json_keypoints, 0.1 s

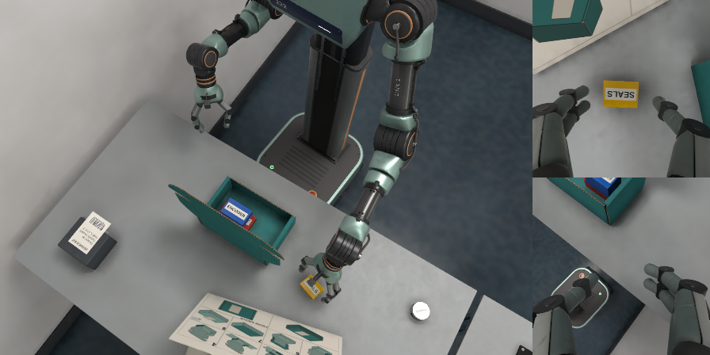R 380 -156 132, 35 33 -88, 71 -70 3, 64, tips 0 -41 145, 12 40 147, -12 40 147. L 575 391 58, 33 -8 -94, -20 -98 1, 89, tips 0 53 146, 12 -52 147, -12 -52 147. Base. Camera 807 449 1390, -28 -26 -92, -62 79 -3
{"right": {"points": [337.4, -195.0, 237.6, 349.7, -126.6, 131.1, 409.6, -185.3, 133.4], "thumb": [0.0, -41.4, 145.5], "index": [11.5, 39.5, 146.6], "middle": [-11.5, 39.6, 146.7]}, "left": {"points": [534.5, 400.3, 171.2, 563.6, 338.0, 58.9, 585.7, 444.4, 58.1], "thumb": [0.0, 53.4, 146.0], "index": [11.5, -52.4, 146.9], "middle": [-11.5, -52.4, 146.9]}, "base": [0.0, 0.0, 0.000]}

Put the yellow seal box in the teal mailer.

{"right": {"points": [337.8, -195.0, 237.4, 349.9, -126.5, 130.9, 410.1, -185.3, 133.2], "thumb": [0.0, -41.1, 145.4], "index": [11.5, 39.9, 146.7], "middle": [-11.5, 40.0, 146.8]}, "left": {"points": [538.7, 397.8, 142.8, 567.8, 335.7, 30.3, 590.0, 442.4, 29.9], "thumb": [0.0, 53.6, 146.0], "index": [11.5, -52.7, 146.9], "middle": [-11.5, -52.7, 146.9]}, "base": [0.0, 0.1, 0.000]}
